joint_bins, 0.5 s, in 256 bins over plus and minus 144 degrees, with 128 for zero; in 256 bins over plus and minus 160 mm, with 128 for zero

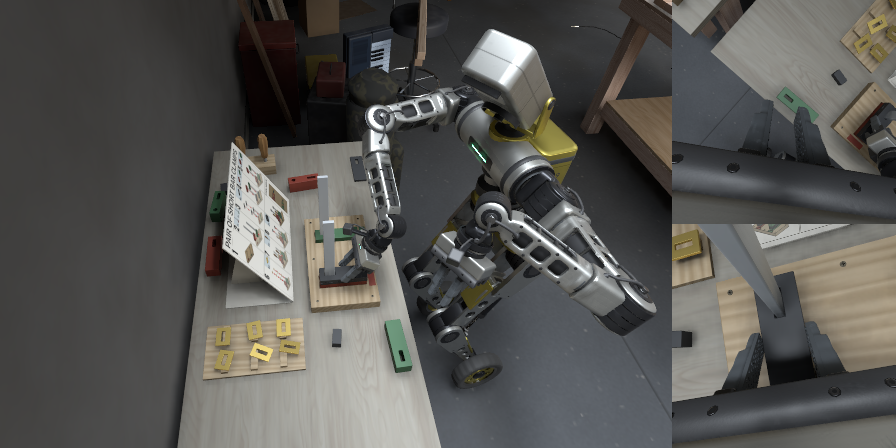R joints 97 -8 -121 84 64 -69 -67, 497 63 72, 57 -10 -82, -17 -98 -1, 45. L joints 123 79 -91 122 90 -102 -119, 385 358 330, 40 14 -91, 34 -94 0, 24. Torso joints 365. Base. Camera 726 796 1102, -18 -65 -74, -96 28 -1

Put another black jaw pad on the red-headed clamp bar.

128 128 128 128 128 128 128 152 128 128 128 128 128 128 128 55 128 128 128 128
